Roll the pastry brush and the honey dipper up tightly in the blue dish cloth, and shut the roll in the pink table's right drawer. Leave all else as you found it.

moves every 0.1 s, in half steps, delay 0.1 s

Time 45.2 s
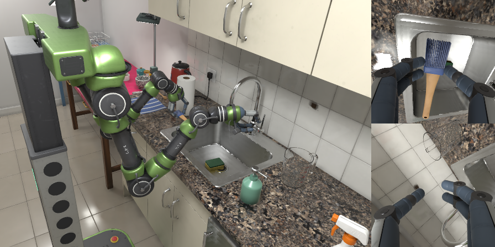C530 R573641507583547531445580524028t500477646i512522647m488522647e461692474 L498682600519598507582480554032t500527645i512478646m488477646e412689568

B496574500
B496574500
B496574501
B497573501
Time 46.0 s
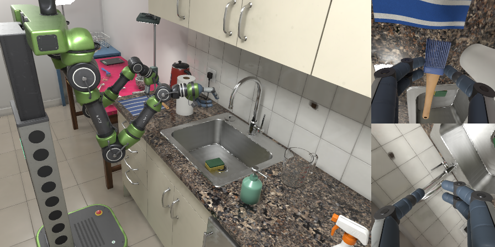C530 R536641559583547531445580524028t500477646i512522647m488522647e425692525 L461682651519598507582480554032t500527645i512478646m488477646e375689619

B497560500
B497557500
B498552500
B498547500
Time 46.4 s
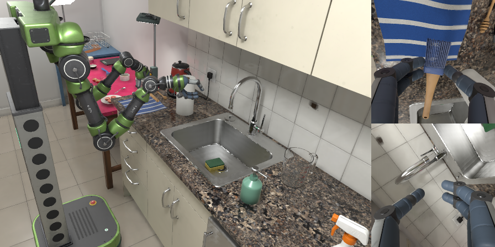C530 R520641580583547531445580524028t500477646i512522647m488522647e409692546 L446682672520598507582480554032t500527645i512478646m488477646e359689641

B498542501
B498538500
B499532500
B499526500
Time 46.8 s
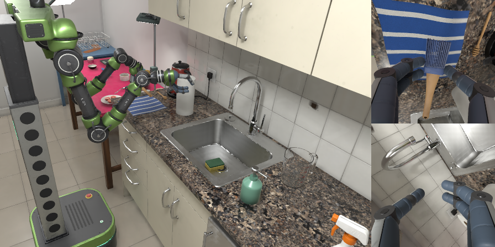C530 R509641595583547532445580524028t500477646i512522647m488522647e398692562 L435682688520598507582480554032t500527645i512478646m488477646e348689656

B499520500
B499514500
B500507500
hold
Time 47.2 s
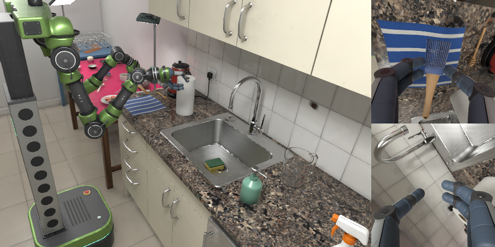C530 R504641603583547531445580524028t500477646i512522647m488522647e393692569 L429682695520598507582480554032t500527645i512478646m488477646e343689664

hold
hold
hold
hold
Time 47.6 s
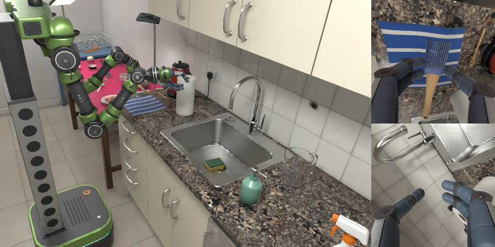C530 R504641603582547532445580524028t500477646i512522647m488522647e393692570 L430682695519598507582480554032t500527645i512478646m488477646e343689664

hold
hold
hold
Lt500492498i500506499m500506498
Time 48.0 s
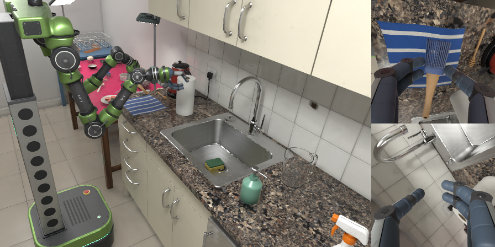C530 R504641603583547532445580524028t500477646i512522647m488522647e393692570 L429682695519598507582480554032t500527645i512478646m488477646e343689664

hold
hold
R488508511496496505500 L506520506498496505500
R477518524491492512500 L515544510495492512500
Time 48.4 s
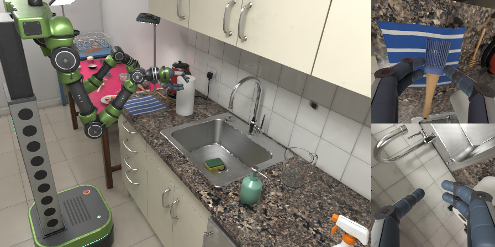C530 R504641603583547532445580524028t500477646i512522647m488522647e393692570 L429682695519598507582480554032t500526645i512478647m488477646e343689664

R462534543484488520500 L527578520491486521500
R454544557479484528500 L536598524488482525500
R449550565474480532500 L534604525488482525500
R445552566473478533500 L527594520490486519500
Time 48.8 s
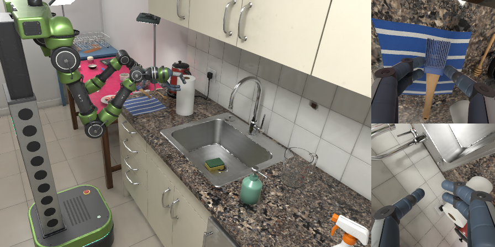C530 R499646608576556532437576516028t500477646i512522647m488522647e393692571 L433692698510599504580490559032t500526645i512478647m488477646e345688665

R443552567473478533500 L516576512493492513500
R441554567473478533500 L506558506
R442554568474480535500 L501542502
R443554567474480535500 L497532499
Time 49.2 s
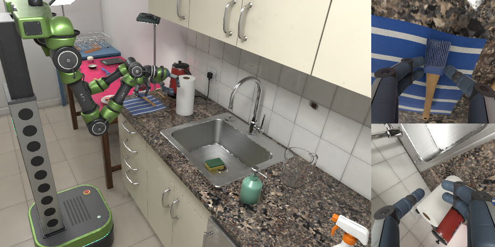C530 R491655620560574530423564497028t500477646i512522647m488522647e395691575 L437706700500600500576500564032t500526645i512478647m488477646e348687666

R444554569474480535500
R444554569475480534500
R444554569475478534500 L497502499
R445556566474478535500
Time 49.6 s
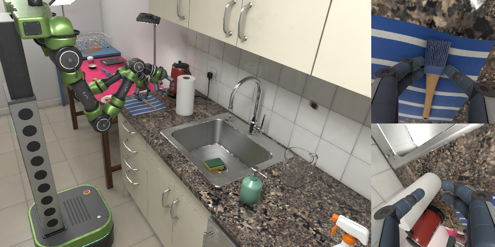C530 R482665631541588524414546480028t500477646i512522647m488522647e398689581 L437710700500600500576500565032t500526645i512478647m488477646e347687665

R445556566473478533500
R444556569473480533500
R444556569474480532500
R446554568475480534500
